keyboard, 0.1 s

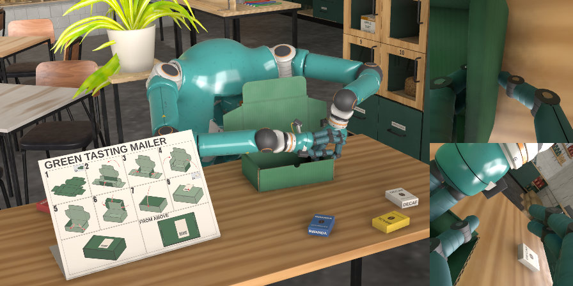R 335 709 1880, 93 24 29, 36 -74 -57, 61, tips 0 -37 145, 12 41 146, -12 41 146. L 319 804 1969, -25 96 13, 92 20 33, 6, tips 0 3 145, 12 -19 146, -12 -21 145. Base. Camera 1608, -2 34 94, 100 5 0

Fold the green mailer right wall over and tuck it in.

R> f4 z7 thumb 0 -2 -1 L> x6 thumb 0 -2 0 index 0 1 -1
